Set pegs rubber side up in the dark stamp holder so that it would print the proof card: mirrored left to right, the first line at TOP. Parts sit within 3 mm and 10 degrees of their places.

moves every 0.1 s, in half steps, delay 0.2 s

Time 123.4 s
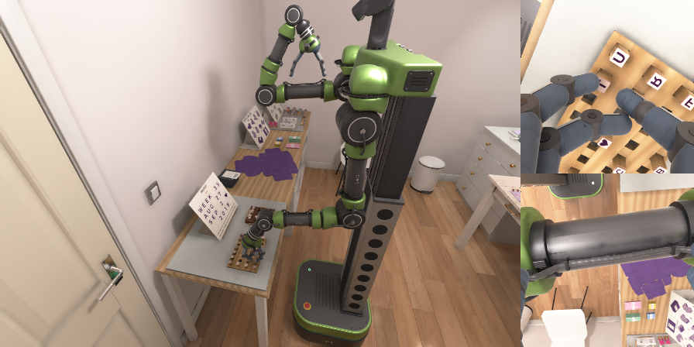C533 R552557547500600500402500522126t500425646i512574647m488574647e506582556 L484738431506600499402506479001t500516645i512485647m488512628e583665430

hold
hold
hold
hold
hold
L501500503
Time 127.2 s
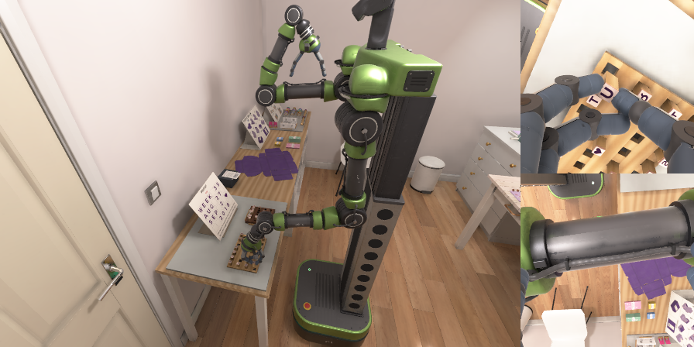C533 R552557547500600500402500522126t500425646i512574647m488574647e506582556 L484734430505600499403504476000t500512645i512489645m488510629e584665430

L502488573500430500500
L504492579500424500500
L503496581500420500500
L503496581500420500500
L504498579500420500500
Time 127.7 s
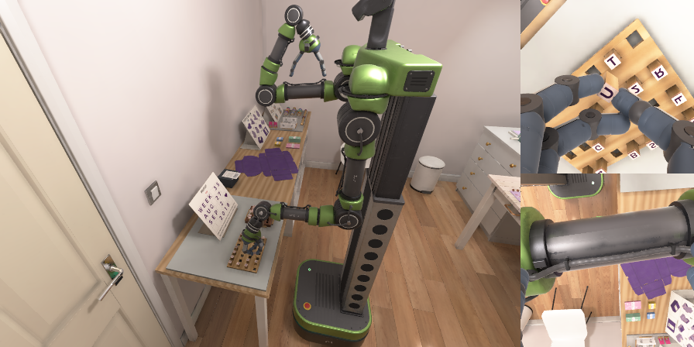C533 R552557547500600500402500522126t500425646i512574647m488574647e506582556 L484732442505600501420505441000t500512645i512489645m488510629e578665430

L505498580500420500500
L506498578501420503500
L508498579504420505500
L511498578507420508500
L513498577510420512500
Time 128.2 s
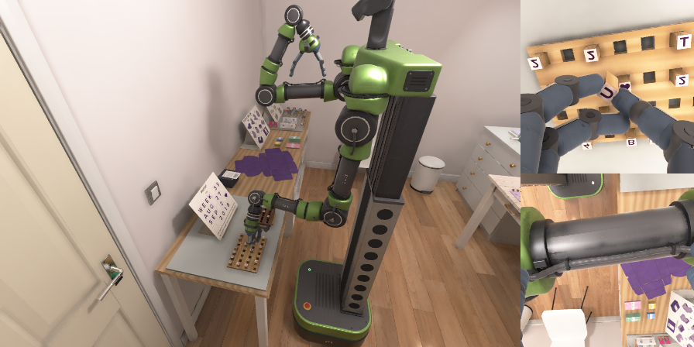C533 R552557547500600500402500522126t500425646i512574647m488574647e506582556 L485732457503600503462504408000t500512645i512489645m488510629e566665435

L514498575512422511500
L513498575516422513500
L514498573519422510500
L514498573522422509500
L515500574524422506500
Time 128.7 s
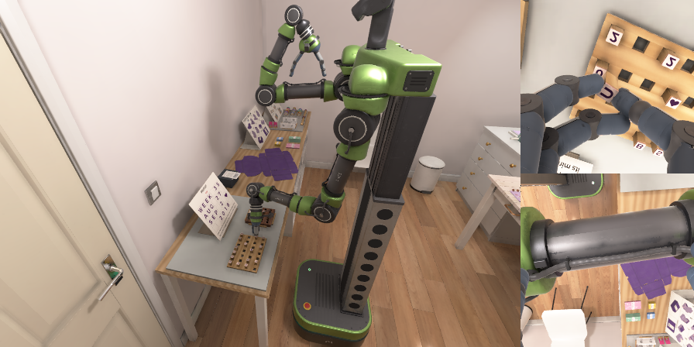C533 R552557547500600500402500522126t500425646i512574647m488574647e506582556 L486732473491599510514511402000t500512645i512489645m488510629e561664439

L515502574525422504500
L514502575525422500500
L512500576525422495500
L511498578522424489500
L510498580517424484500
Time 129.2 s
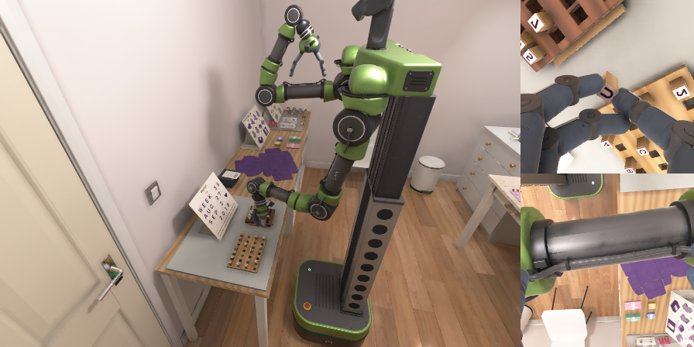C533 R552557547500600500402500522126t500425646i512574647m488574647e506582556 L488732488480596517561526425000t500512645i512489645m488510629e558663442

L508498583511424479500
L508498583506422476500
L507500585502422474500
L506500587500422475500
L506504587499422477500
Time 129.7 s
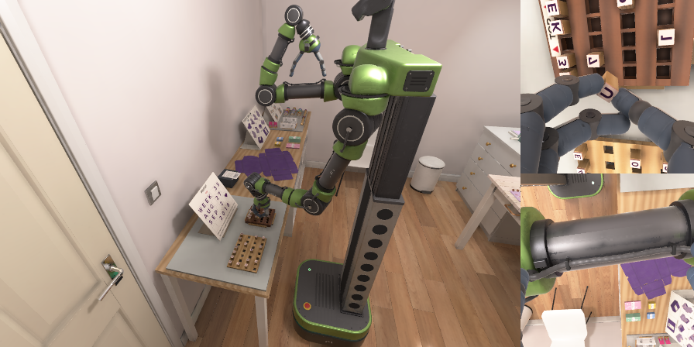C533 R552557547500600500402500522126t500425646i512574647m488574647e506582556 L490732504482597515592522468000t500512645i512489645m488510629e550660450

L507504585495424479500
L505506571491436482500
L505504555491450484500
L503502533492470489500
hold
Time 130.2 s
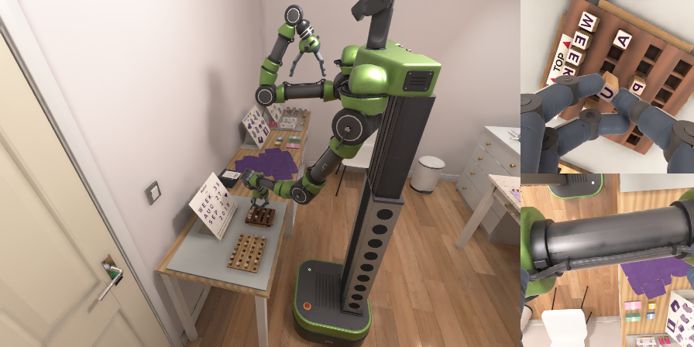C533 R552557547500600500402500522126t500425646i512574647m488574647e506582556 L490733521491599505598508517000t500512645i512489645m488510629e541654460

hold
hold
L501498498502500501500
hold
L501500498
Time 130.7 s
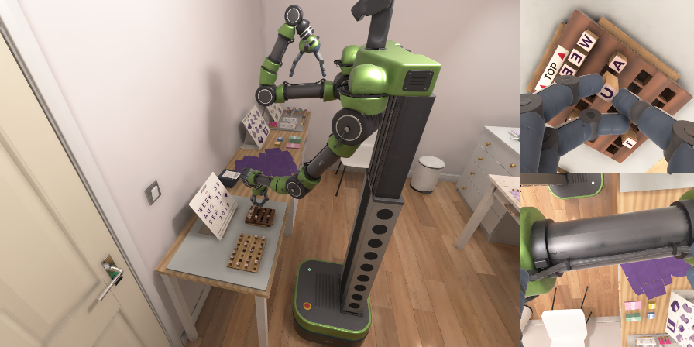C533 R552557547500600500402500522126t500425646i512574647m488574647e506582556 L491733524494600502596505526000t500512645i512489645m488510629e539653462

L500506500499500497500
L498512499
L498518499497498496500
L499520497499498497500
L502518496
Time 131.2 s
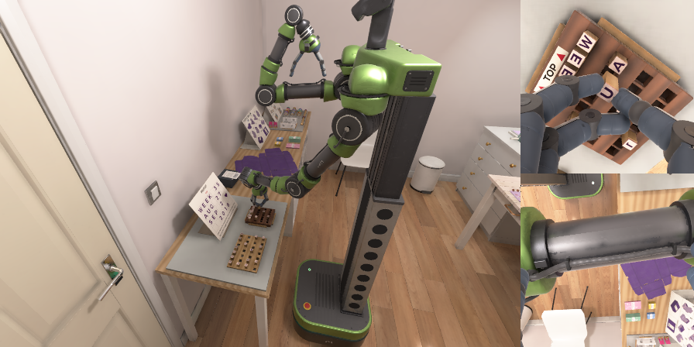C533 R552557547500600500402500522126t500425646i512574647m488574647e506582556 L490735524495600502596504526000t500512645i512489645m488510629e537652464

L501516498
L503514499
L503514499
L504514497
L501512498
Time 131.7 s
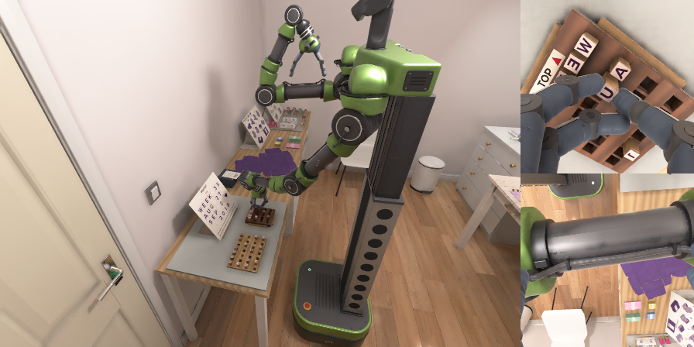C533 R552557547500600500402500522126t500425646i512574647m488574647e506582556 L490739524496600501596503527000t500512645i512489645m488510629e535650465

L501508498
L501504498
hold
hold
hold
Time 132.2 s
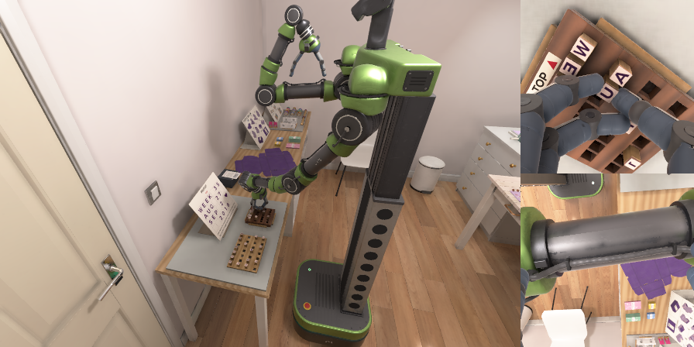C533 R552557547500600500402500522126t500425646i512574647m488574647e506582556 L490741524496600501596503527000t500512645i512489645m488510629e535649466

hold
hold
L502498496
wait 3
Lt500502500i500496500
Lt500504500i500497499
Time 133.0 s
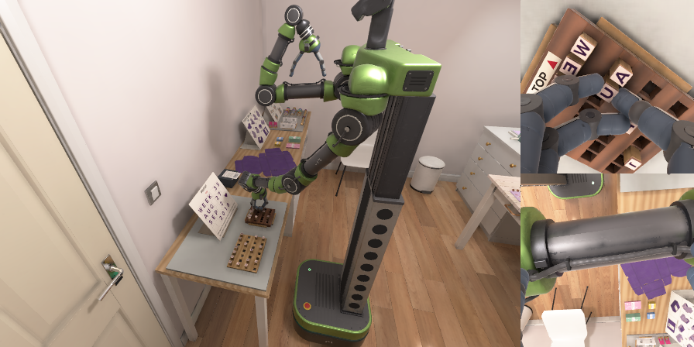C533 R552557547500600500402500522126t500425646i512574647m488574647e506582556 L490741524496600501596503527000t500512645i512489645m488510629e535650466

Lt500505500i500497499
Lt500501500i500497500
Li500499501
Li500501501
hold
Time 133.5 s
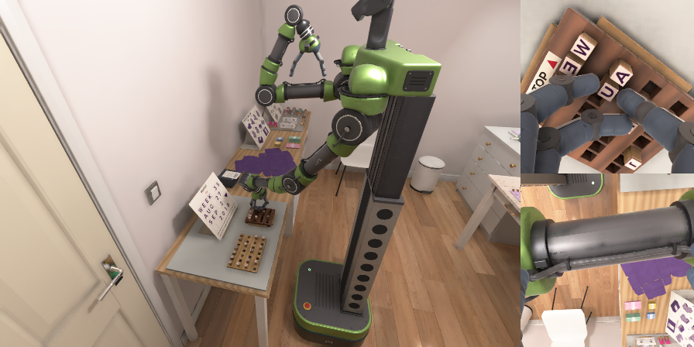C533 R552557547500600500402500522126t500425646i512574647m488574647e506582556 L490741524496600501596503527000t500516645i512485645m488512628e535650466

Li500500501
Li500500501
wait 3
L503490499
L503482499
L503472499
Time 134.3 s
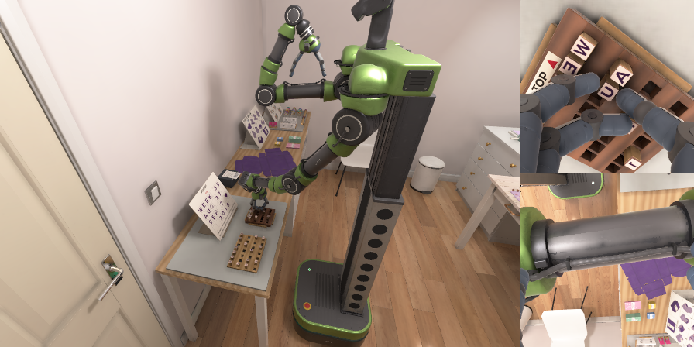C533 R552557547500600500402500522126t500425646i512574647m488574647e506582556 L490741524496600501596503527000t500516645i512485646m488512628e535650465

L501466494
L498470478
L490474459499502502500
L481482424501502503500
L472488395500504504500
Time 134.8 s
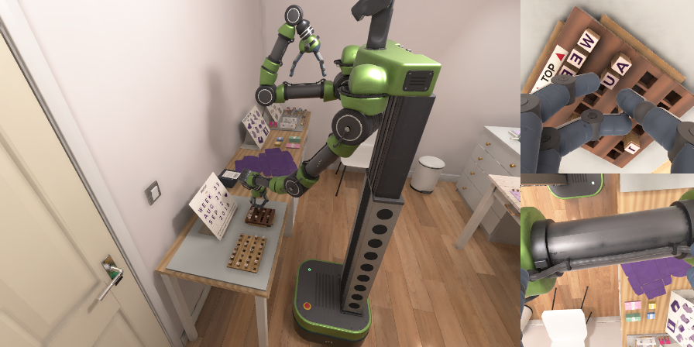C533 R552557547500600500402500522126t500425646i512574647m488574647e506582556 L489735521496600501596504526000t500516645i512486646m488512628e537652462

L466492371500504504500
L462494362500504504500
L462496358500504504500
L463498360500504504500
L463504360500504504500
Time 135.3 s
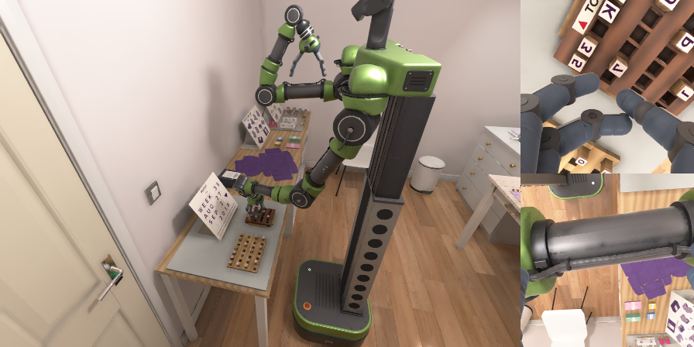C533 R552557547500600500402500522126t500425646i512574647m488574647e506582556 L483734498493600502597506524000t500516645i512486646m488512628e542658450

L463510360500504504500
L464518359499504506500
L464524363501504507500
L470524385
L479520412
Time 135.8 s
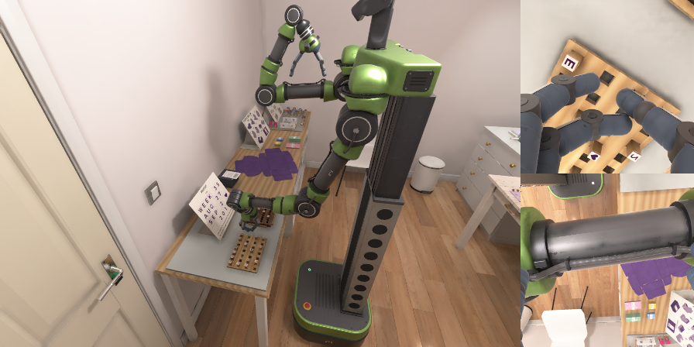C533 R552557547500600500402500522126t500425646i512574647m488574647e506582556 L476736471490599503597509521000t500516645i512486646m488512628e545660440

L488512446497502501500
hold
hold
hold
hold
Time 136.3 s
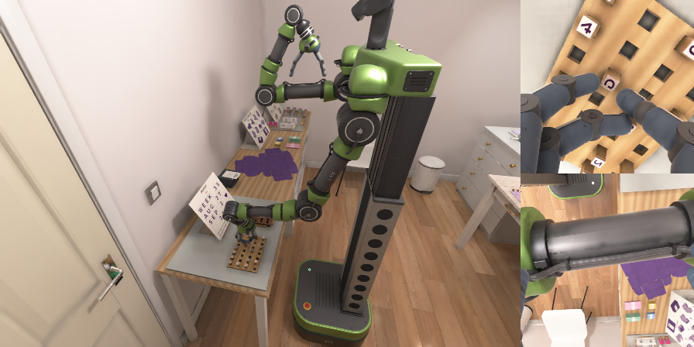C533 R552557547500600500402500522126t500425646i512574647m488574647e506582556 L473739459489599503597510520000t500516645i512486646m488512628e544660437

hold
L502510501
L502522501
L502528501
L500524500
L501514498
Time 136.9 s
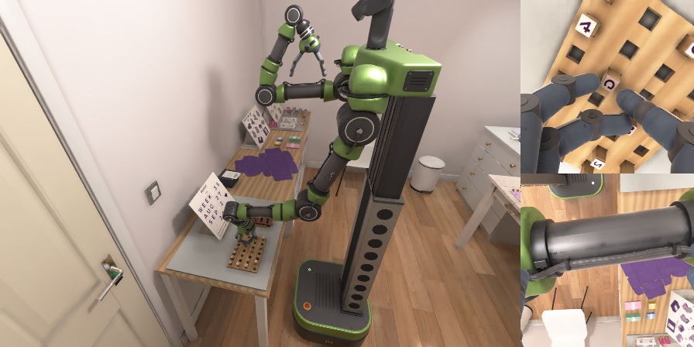C533 R552557547500600500402500522126t500425646i512574647m488574647e506582556 L473741460489599503597510520000t500516645i512486646m488512628e543660437

hold
L503502499
hold
hold
hold
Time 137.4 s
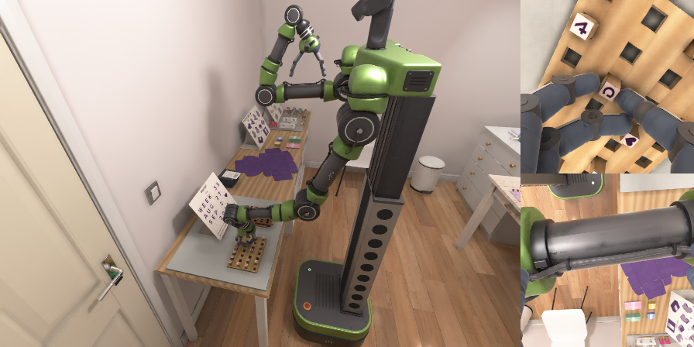C533 R552557547500600500402500522126t500425646i512574647m488574647e506582556 L473744460489599503597510520000t500516645i512486646m488512628e543660437

hold
hold
Lt500493498i500507497
hold
Lt500493498i500507497
Lt500493498i500507497
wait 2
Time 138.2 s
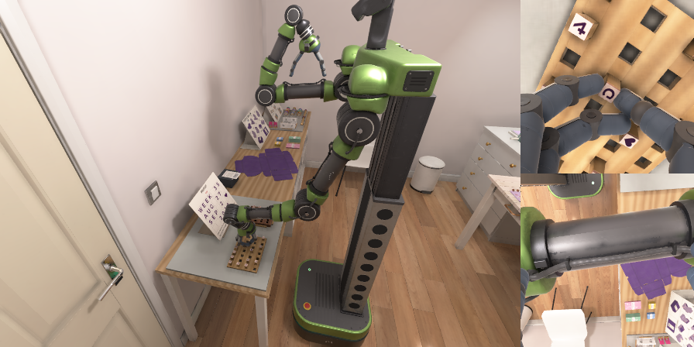C533 R552557547500600500402500522126t500425646i512574647m488574647e506582556 L473744460489599503597510520000t500513645i512489645m488511628e543660437

hold
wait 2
L500492500
L503484499
L503470499501500503500
L504462500502500508500
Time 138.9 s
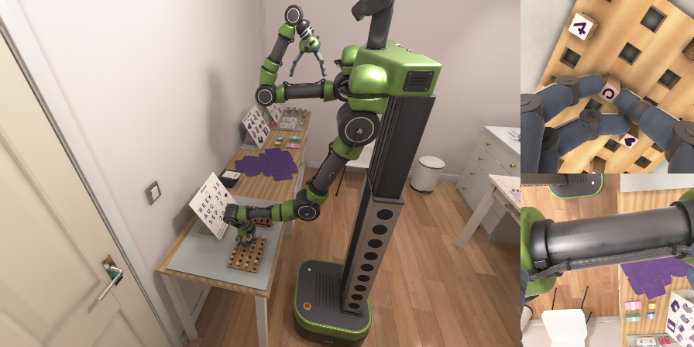C533 R552557547500600500402500522126t500425646i512574647m488574647e506582556 L473743460489599503597510520000t500513645i512489645m488511629e543660437

L505456498503500511500
L509456500504500514500
L511462517503500511500
L517470541
L524478583501498498500
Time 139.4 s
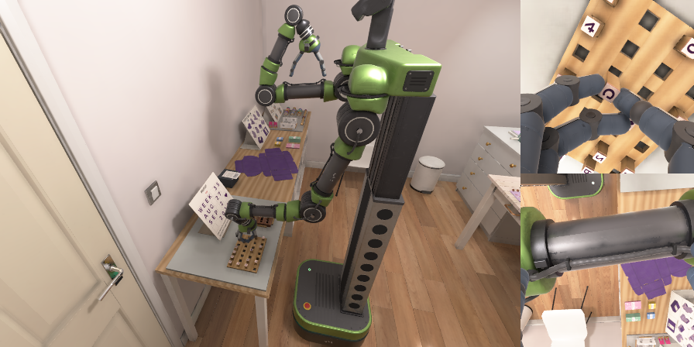C533 R552557547500600500402500522126t500425646i512574647m488574647e506582556 L473735460483598505597516520000t500513645i512489645m488511629e550662436

L532484619500496491500
L539488645498496487500
L543492654496494486500
L546496658
L548500657498494495500
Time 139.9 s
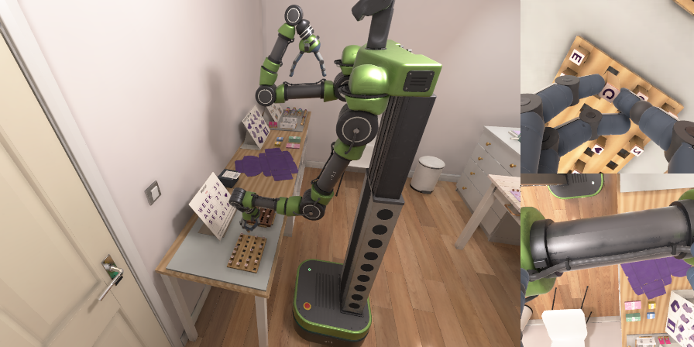C533 R552557547500600500402500522126t500425646i512574647m488574647e506582556 L479732482487599503597512522000t500513645i512489645m488511629e548661442

L549504655
L547506651503496499500
L541508628503496499500
L532508598
L521504559
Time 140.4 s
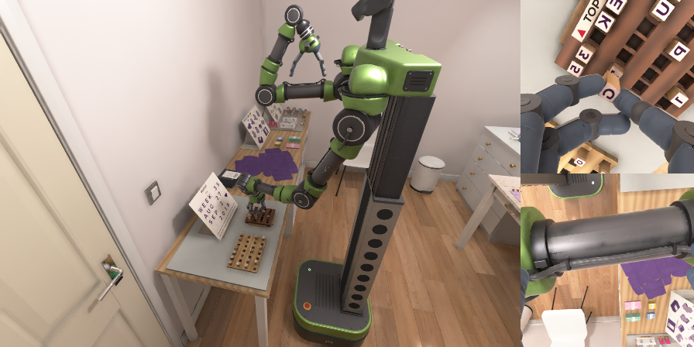C533 R552557547500600500402500522126t500425646i512574647m488574647e506582556 L487733512489599502596510525000t500513645i512489645m488511629e543657455

hold
hold
hold
hold
hold
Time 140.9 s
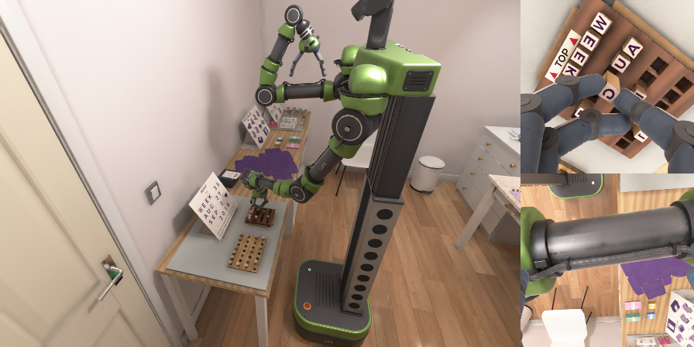C533 R552557547500600500402500522126t500425646i512574647m488574647e506582556 L489734519489599502596510526000t500513645i512489645m488511629e542655458

L498508499498500490500
L496516498499500481500
L494520499499498481500
L497520496
L499518497
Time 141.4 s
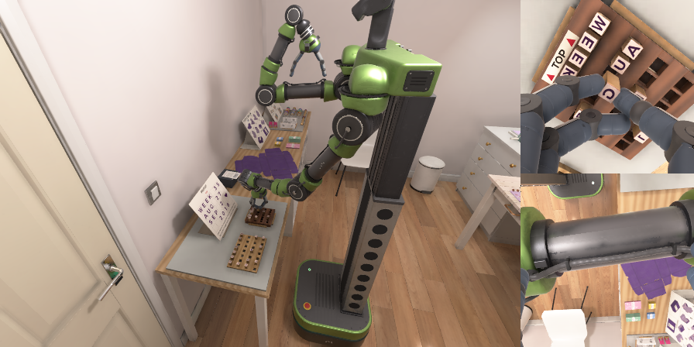C533 R553557547500600500402500522126t500425646i512574647m488574647e506582556 L489736519496600502596503526000t500513645i512489645m488511629e537653461

L504516497
L504512497
L504510497
L501508498
L500508500
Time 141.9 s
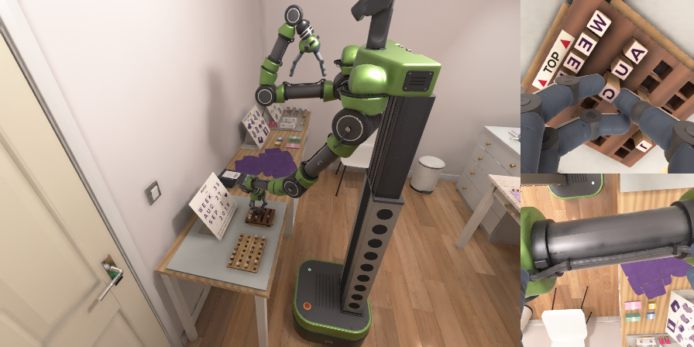C533 R553557547500600500402500522126t500425646i512574647m488574647e506582556 L489739519499600502596501527000t500513645i512489645m488511629e535651462

L501506498
hold
hold
hold
hold
